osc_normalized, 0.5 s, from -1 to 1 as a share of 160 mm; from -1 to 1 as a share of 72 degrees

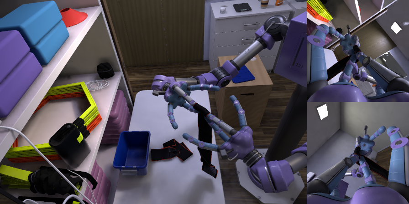R 698 -134 531, 0 98 17, -25 17 -95, 0, tips 0 -6 182, 116 0 177, 3 12 183, -116 0 177. L 698 -55 537, 0 -99 17, 24 17 96, 0, tips 0 5 181, 115 0 177, 4 -13 182, -115 0 177. Camera 1078 303 1140, -30 -66 -69, -83 54 -15

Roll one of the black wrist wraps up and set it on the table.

[0.000, 0.000, 0.000, 0.000, 0.000, 0.000, 1.00, 0.000, 0.000, 0.000, 0.000, 0.000, 0.000, 0.000, 0.000, 0.000, 0.000, 0.000, 0.000, 0.000, 0.000, 0.000, 0.000, 0.000, 0.000, 1.00, 0.000, 0.000, 0.000, 0.000, 0.000, 0.000, 0.000, 0.000, 0.000, 0.000, 0.000, 0.000]
